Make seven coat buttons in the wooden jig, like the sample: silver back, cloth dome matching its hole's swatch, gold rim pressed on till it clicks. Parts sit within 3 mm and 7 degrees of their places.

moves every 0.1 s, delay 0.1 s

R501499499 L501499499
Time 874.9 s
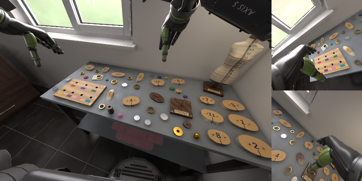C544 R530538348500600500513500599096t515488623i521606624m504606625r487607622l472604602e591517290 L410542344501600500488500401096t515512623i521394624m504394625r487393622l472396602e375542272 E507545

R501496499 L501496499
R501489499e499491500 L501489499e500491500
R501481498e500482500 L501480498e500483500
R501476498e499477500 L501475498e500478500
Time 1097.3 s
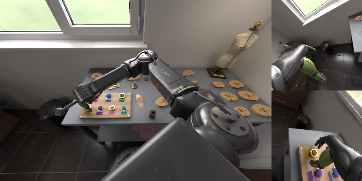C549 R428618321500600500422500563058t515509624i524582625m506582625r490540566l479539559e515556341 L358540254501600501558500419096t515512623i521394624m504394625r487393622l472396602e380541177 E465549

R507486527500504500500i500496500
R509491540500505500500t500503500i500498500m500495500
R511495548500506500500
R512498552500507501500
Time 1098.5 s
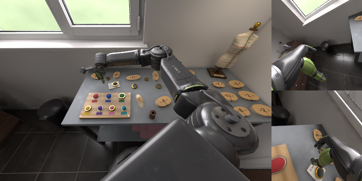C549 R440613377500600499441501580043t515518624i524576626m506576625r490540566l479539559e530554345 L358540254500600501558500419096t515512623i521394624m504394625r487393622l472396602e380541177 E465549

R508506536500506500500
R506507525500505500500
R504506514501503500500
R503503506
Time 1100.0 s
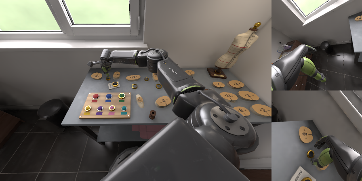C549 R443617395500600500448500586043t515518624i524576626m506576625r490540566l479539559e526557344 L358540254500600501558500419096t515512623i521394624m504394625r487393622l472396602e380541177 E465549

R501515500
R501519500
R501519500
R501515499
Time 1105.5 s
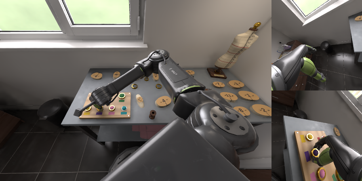C549 R446622322500600500428500570029t516524624i524568626m506569625r490542556l478542551e528558345 L358540254500600501558500419096t515512623i521394624m504394625r487393622l472396602e380541177 E465549

hold
Rt501509498i499495499m500496499
Rt499500500i500499500m500499500
Rt500498500i500502500m500502500
Rt500496500i500504500m500504500
Ri500505500m500504500
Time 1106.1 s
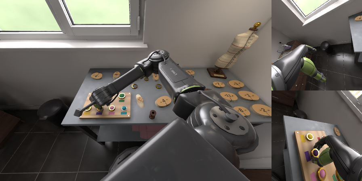C549 R446622322500600500428500570032t515522625i524569626m506570625r490542556l478542551e528558345 L358540254500600501558500419096t515512623i521394624m504394625r487393622l472396602e380541177 E465549

Ri500504500
Rr500498503l500499501
Rr500498506l501498505
Rr500499505l500498504
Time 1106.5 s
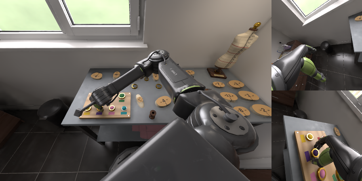C549 R446622322500600500428500570039t515519624i524574626m506574625r490542557l478542551e528558345 L358540254500600501558500419096t515512623i521394624m504394625r487393622l472396602e380541177 E465549

Rr500500503l501498506
R501498499r500500502
R501496499r500500502l501500504
R501493500r500500502l500500502
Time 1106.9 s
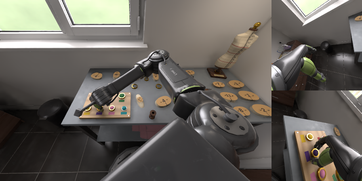C549 R446622322500600500428500570040t515519624i524574626m506574625r490540562l479539558e528558345 L358540254500600501558500419096t515512623i521394624m504394625r487393622l472396602e380541177 E465549

R501490500r500500502
R502491500r500500502
R502495500r500500502
R501498500
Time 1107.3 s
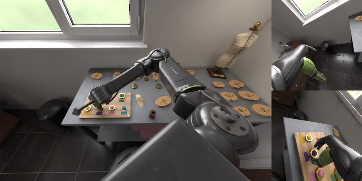C549 R446619322500600500428500570040t515519624i524574626m506574625r490540565l478539560e529556345 L358540254500600501558500419096t515512623i521394624m504394625r487393622l472396602e380541177 E465549

hold
hold
Rt500512500i500487500m500488500
hold
Rt500511500i499493500m500492500
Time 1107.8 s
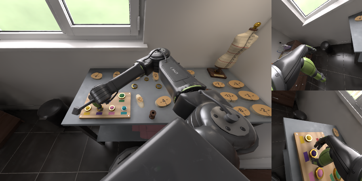C549 R446619322500600500428500570035t515521625i524571626m506571625r490540566l478539560e529556345 L358540254500600501558500419096t515512623i521394624m504394625r487393622l472396602e380541177 E465549

Rt500504500i499496500m500496500
Rt500499500i500497500m500499500
Rt500504499i500495499m500496499r500500499l500500499
Rt499502500i500499499m500499500r499500500l501500500
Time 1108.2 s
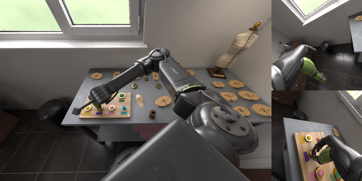C549 R446619322500600500428500570015t516531625i524561626m506562626r490540566l478539560e529556345 L358540254500600501558500419096t515512623i521394624m504394625r487393622l472396602e380541177 E465549

R502499499r500500501
Ri500502500r500500501
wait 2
R501500500
R501501500
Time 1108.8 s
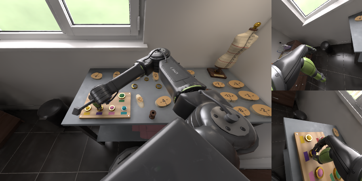C549 R446619322500600500428500570013t515533625i524561625m506560625r490540566l479539560e529556345 L358540254500600501558500419096t515512623i521394624m504394625r487393622l472396602e380541177 E465549

R501503500
R501504500
R501504499
R502505499
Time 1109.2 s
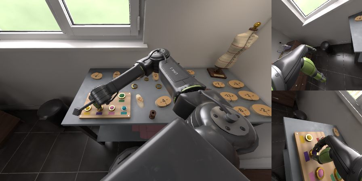C549 R446620322499600500428500570013t515533625i524560625m506560625r490540566l479539560e529557345 L358540254500600501558500419096t515512623i521394624m504394625r487393622l472396602e380541177 E465549

R502507499500500499500m500501500
Rt501501500
Rt501501499m500502501
Ri501501501
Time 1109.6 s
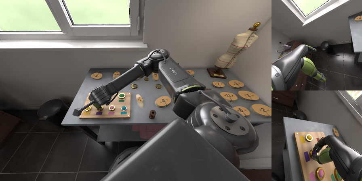C549 R446620322499600501428499570013t514532624i523560625m506560625r490540566l479539560e528557345 L358540254500600501558500419096t515512623i521394624m504394625r487393622l472396602e380541178 E465549

hold
Ri501502501
R502504499t501488500i501517501m500517501
R502499499t501483499i502522500m500522500
R502493500t500486500i501524500m500523500
R501487500t500495500i499509500m500508500
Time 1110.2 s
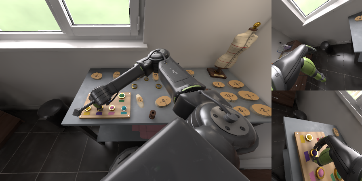C549 R446620322500600500428500570035t515522624i525572626m506573625r490540566l479539560e528557345 L358540254500600501558500419096t515512623i521394624m504394625r487393622l472396602e380541177 E465549

R507484505i499497500m500497500
R519485515500502500500m500493500
R530489526500504500500i500495500m500495500
R537494533500505500500
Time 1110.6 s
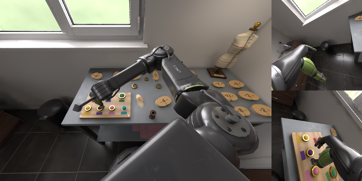C549 R450614325500600500429500571046t515517624i524578625m506578625r490540566l479539560e534553346 L358540254501600501558500419096t515512623i521394624m504394625r487393622l472396602e380541177 E465549

R541498537500505500500
R542499538500505500500
R542499538500505500500
R542499537500505500500
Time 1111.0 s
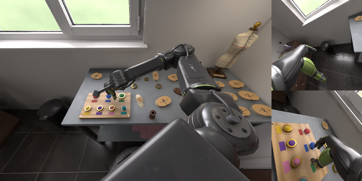C549 R466613340500600500435500576044t515517624i524576625m506576625r490540566l479539560e555552346 L358540254500600501558500419096t515512623i521394624m504394625r487393622l472396602e380541177 E465549

R542499537500505500500e545497487
R542499538500505500500e542497485
R541499538500505500500e537499484
R542500538500505500500e534500484
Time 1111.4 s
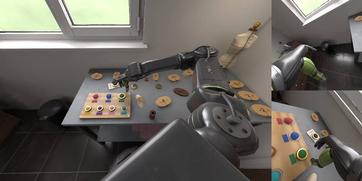C549 R484613357500600500441500581044t515517624i524576625m506576625r490540566l479539560e575552340 L357541254500600501558500419096t515512623i521394624m504394625r487393622l472396602e380541177 E465549

R542499538501505500500e531500483
R542499538501505500500e527501484
R541500537500505500500e521501486
R541500537500505500500e518501487
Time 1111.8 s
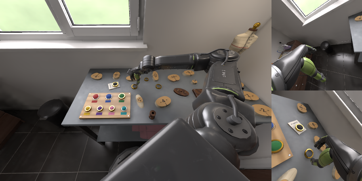C549 R503613374500600500447500585044t515517624i524576625m506576625r490540566l479539560e589552332 L357541254500600501558500419096t515512623i521394624m504394625r487393622l472396602e380541177 E465549

R538502535500505500500e514501490
R533505531500505500500e508502493
R525507523500505500500e504502497
R517508514e503501498
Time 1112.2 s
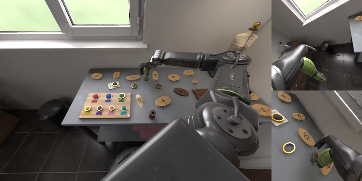C549 R519615390500600499453500588044t515517624i524576625m506576625r490540566l479539560e594552328 L357540254500600501558500419096t515512623i521394624m504394625r487393622l472396602e380541177 E465549

R509506507501501500500e501500499
R503502502501501500500
hold
hold
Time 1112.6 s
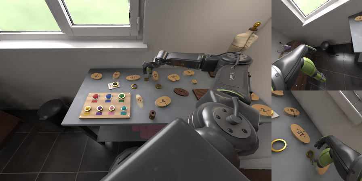C549 R524618394500600500456500590044t515517624i524576625m506576625r490540566l479539560e595553327 L357540254500600501558500419096t515512623i521394624m504394625r487393622l472396602e380541177 E465549

hold
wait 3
R499499500
hold
hold
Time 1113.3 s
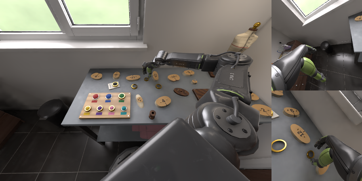C549 R524617394500600500456500590044t515517624i524576625m506576625r490540566l479539560e595553327 L357540254500600501558500419096t515512623i521394624m504394625r487393622l472396602e380541177 E465549

hold
R501506499
R501514499
R501520500
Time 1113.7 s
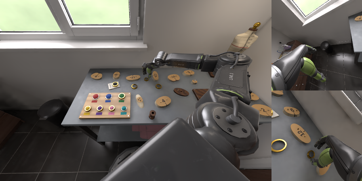C549 R524620394500600500456500590044t515517624i524576625m506576625r490540566l479539560e595553328 L357540254500600501558500419096t515512623i521394624m504394625r487393622l472396602e380541177 E465549

R500521500
R500515499
R501507499
hold
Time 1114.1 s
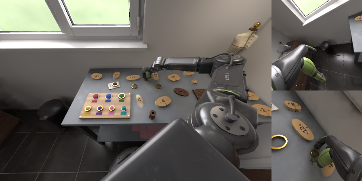C549 R524627394500600500456500590044t515517624i524576625m506576625r490540566l479539560e593555329 L357540254500600501558500419096t515512623i521394624m504394625r487393622l472396602e380541177 E465549

R500500499
hold
Rt499501500
Rt500504500i500495500m500495500
hold
Rt500504500i500495500m500495500
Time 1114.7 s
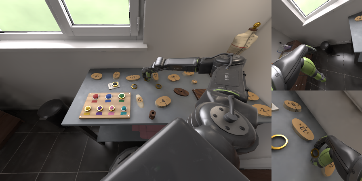C549 R524627394500600500456500590040t515519624i524573625m506573625r490540566l479539560e593555329 L357540254500600501558500419096t515512623i521394624m504394625r487393622l472396602e380541177 E465549

Rt500504500i500495500m500495500
Rt500504500i500495500m500495500
R501501500t500504500i500495500m500495500
Rt500499500i500494500m500501500
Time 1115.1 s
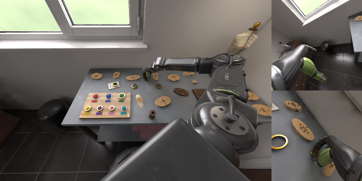C549 R524627394500600500456500590032t515521624i524568626m506568625r490540566l479539560e593555329 L357540254500600501558500419096t515512623i521394624m504394625r487393622l472396602e380541177 E465549

R501501500t500504499i499498499m500499499r500500499
Rt501511498i499496499m500496499r500500498l500501498
Rt501519496i498493498m500492498r500500497l500500497
Rt501519496m500492498r500500497
